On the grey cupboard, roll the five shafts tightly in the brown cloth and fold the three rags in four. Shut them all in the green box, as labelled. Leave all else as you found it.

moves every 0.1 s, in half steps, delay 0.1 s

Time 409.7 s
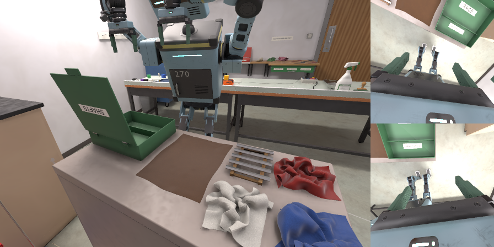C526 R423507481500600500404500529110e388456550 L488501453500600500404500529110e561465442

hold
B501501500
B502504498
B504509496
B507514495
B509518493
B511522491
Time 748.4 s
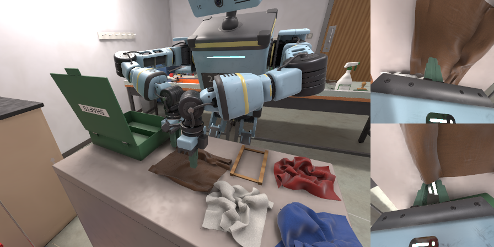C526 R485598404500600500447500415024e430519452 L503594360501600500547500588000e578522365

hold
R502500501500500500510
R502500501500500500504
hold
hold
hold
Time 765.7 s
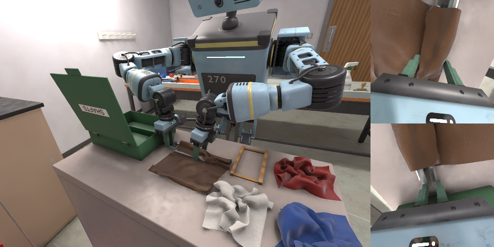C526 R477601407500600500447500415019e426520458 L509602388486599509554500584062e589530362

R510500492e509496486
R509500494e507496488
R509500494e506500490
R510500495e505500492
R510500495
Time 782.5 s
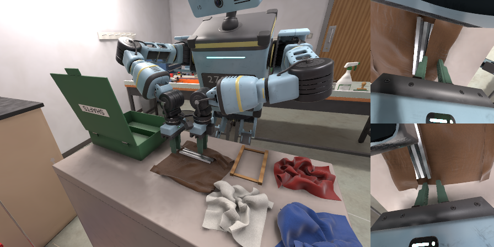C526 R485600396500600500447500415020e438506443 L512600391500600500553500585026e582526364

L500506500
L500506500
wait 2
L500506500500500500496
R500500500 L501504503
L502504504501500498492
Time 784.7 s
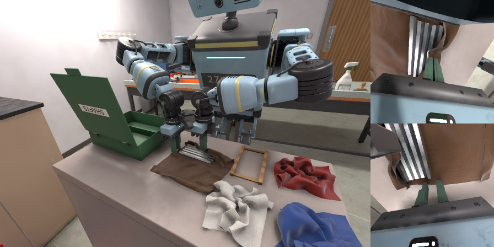C526 R485600396500600500447500415020e438506443 L514600394500600500553500585002e582526364

hold
hold
L502504501
hold
hold
L503498502502500504500
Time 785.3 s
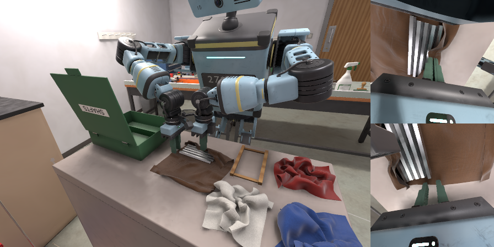C526 R485600396500600500447500415020e438506443 L514600394500600500553500585002e582526364

L507492504506500509500
L507486504507498511500
L506484506509500513500
L507488507507500516500
L510492511507500519500
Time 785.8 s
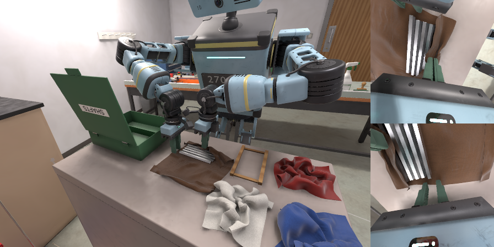C526 R485600396500600500447500415020e438506443 L515597395490599506553500585002e590527361

L510494514508500521500
L510494514508502521500
L510492514506502520500
L510492514506500520500
L506496509504500512500
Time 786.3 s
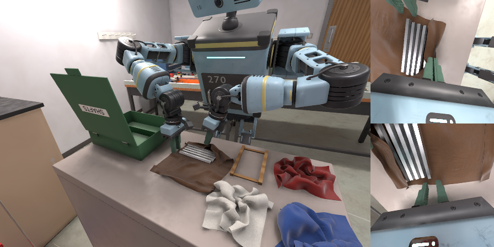C526 R485600396500600500447500415020e438506443 L518595398473596511553505585002e601529360

hold
hold
hold
hold
R502502501 L507498497
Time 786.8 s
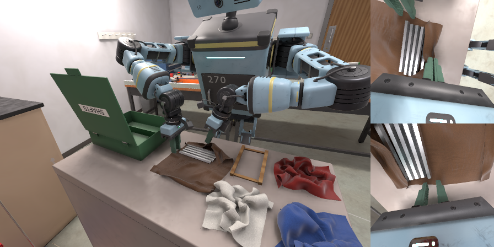C526 R485600396500600500447500415020e438506443 L518594400468594513553507585002e605531360

R503506499 L510496495499500502500
R503506499 L513496494
R500506500 L513496494
R500504500
hold
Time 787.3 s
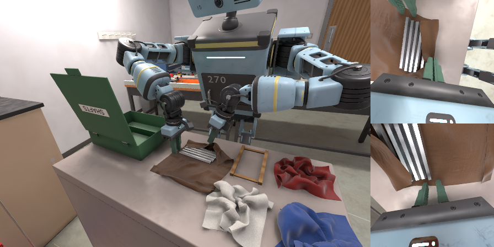C526 R485602396500600500447500415020e439507442 L521593398467594512553507585002e608530360

L500500500
hold
hold
R504500498e510494492
R508500495e511494490
R511498493
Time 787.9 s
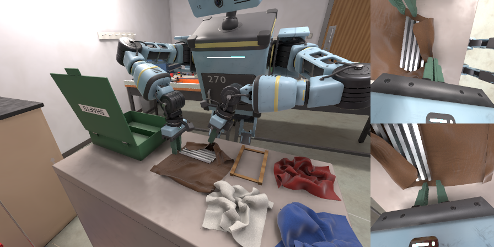C526 R486601395500600500447500415020e440506441 L521593398467594512553507585002e608530360

R510500495
R509498494500498500500
R509500494
R509500494
R510500495
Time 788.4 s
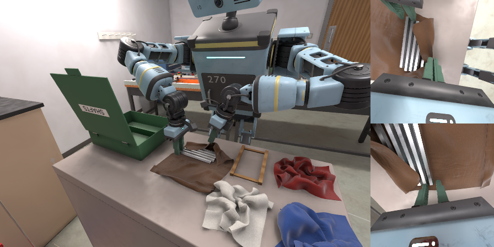C526 R489601393500600500448500415020e442506439 L521593398467594512553507585002e608530360

R510500495
R511500493
R511500493
R508500495
R504500498
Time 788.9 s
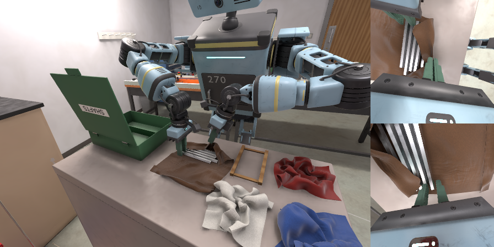C526 R491601392500600500448500415020e443507438 L521593398467594512553507585002e608530360

hold
hold
R500500500502500501495
hold
hold
hold
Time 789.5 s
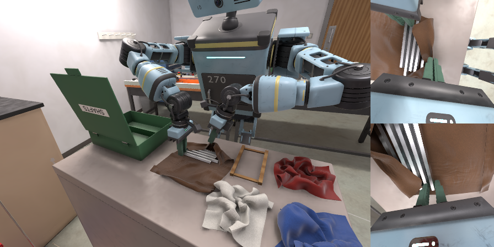C526 R492601392500600501448500415015e444507437 L521593398467594512553507585002e608530360

R499500502500500500496
hold
R500502500
R500502500500500500495
R499502502500500500495
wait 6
R500496500498500496500
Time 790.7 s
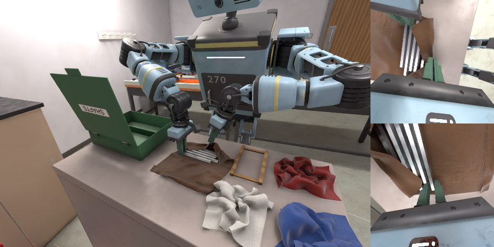C526 R491601392500600501448500415013e444507437 L521594398467594512553507585002e608530360

R500490500495502492500
R500486500
R502486501498500496500
R503486499
R502486501
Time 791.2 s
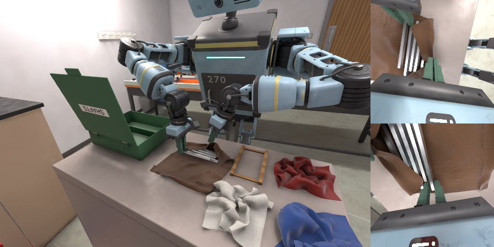C526 R491599392503600498447500415013e441506439 L521593398467594512553507585002e608530360

R505490508
R509494513
R510498514
R509498515e503492499
R509500515
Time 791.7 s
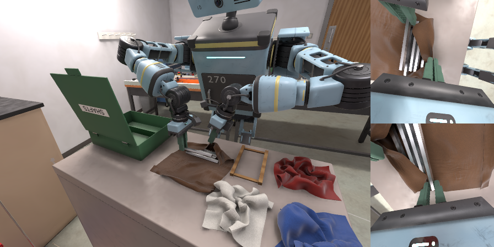C526 R493597395504600498448500415013e441504440 L521593398467594512553507585002e608530360

R511500516
R510500518
R510500518
hold
hold
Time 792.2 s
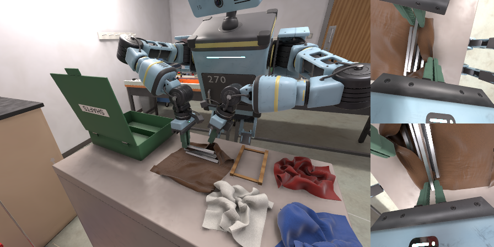C526 R496597399503600498448500415013e441503440 L521594398467594512553507585002e608530360

hold
R499498502511500493500
R495498504520500487500
R492500505521500485500
R492500505523500486500
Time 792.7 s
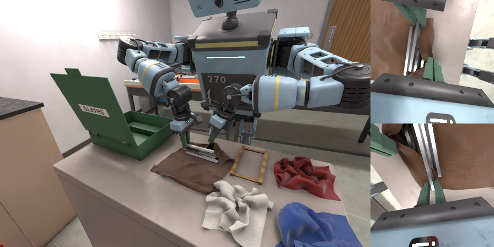C526 R496597400508599506448510415013e440506441 L521593398467594512553507585002e608530360

R492500505523500486500
R493500503523500486500
R492500505523500486500e503522495
R494500506523500486500e508518491
R494500506523500486500e507524493
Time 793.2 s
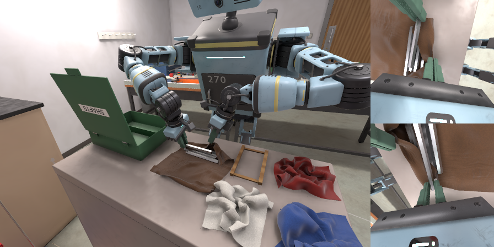C526 R493597401522593530452537421013e440514440 L521594398467594512553507585002e608530360

R493500503520500487500
R496502502513500494500
R499502502
R500502500502498501500
R500502500
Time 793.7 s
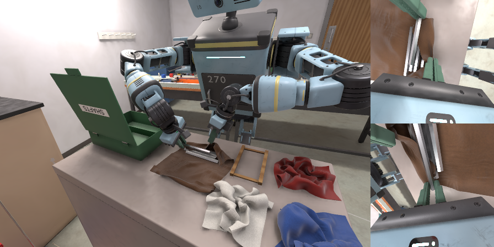C526 R492597402528587541455550426013e441517439 L521594398467594512553507585002e608530360

R500502500
R500502500501498503500
R500504500
hold
hold
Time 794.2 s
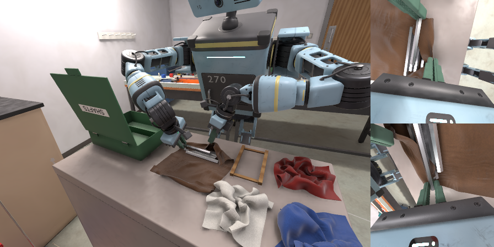C526 R492598402527586543455550426013e442518438 L521593398467594512553507585002e608530360

hold
hold
R498500499
R497498501498502499500
R497494501497504498500
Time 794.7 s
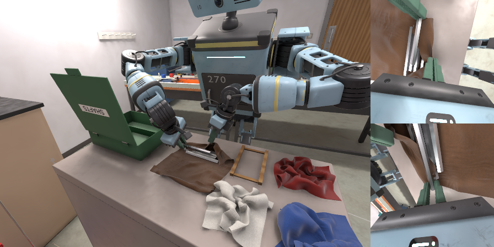C526 R492598402527586543455550426013e442518439 L521594398467594512553507585002e608530360

R500490500
L498502503
L493504507
L492504509
L492504509
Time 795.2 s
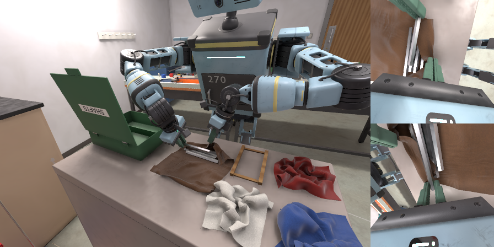C526 R492597402528587541454550426013e441517439 L520594399467594512553507585002e606531360

L492504509
L492504509
L490504508e486496500
L490504508
hold
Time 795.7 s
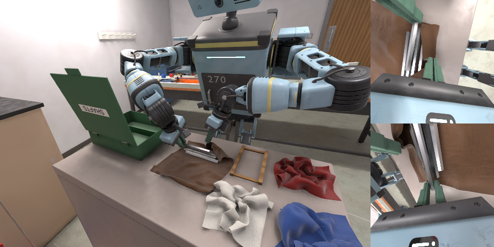C526 R492597402528587541454550426013e441517439 L518595402467594512553507585002e603531360

hold
hold
R500500500
R498502499
R498504499 L500500500501500498500
R500504500
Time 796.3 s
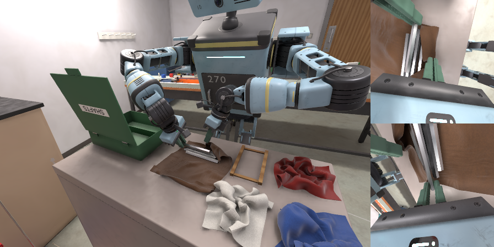C526 R492597402528587541454550426013e441517439 L518595402467594512553507585002e603531360

R500502500502498501500
R500502500
R503504499
R502504501500500500500
R500502500
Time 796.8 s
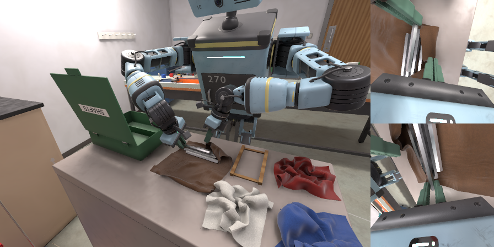C526 R492598402527587542455550426013e442518439 L518595402468594513553507585002e602531360

hold
hold
R500500500502498501500
R500500500501498503500
hold
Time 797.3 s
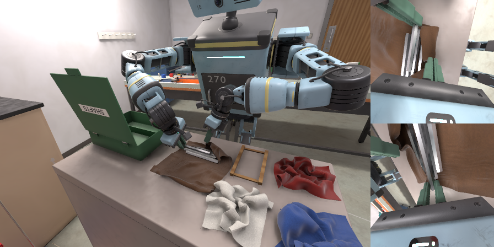C526 R492598402526586543455550426013e442518438 L518595402468594513553507585002e602531360

R500500500500500500500
hold
hold
R500500500500500500510
hold
hold
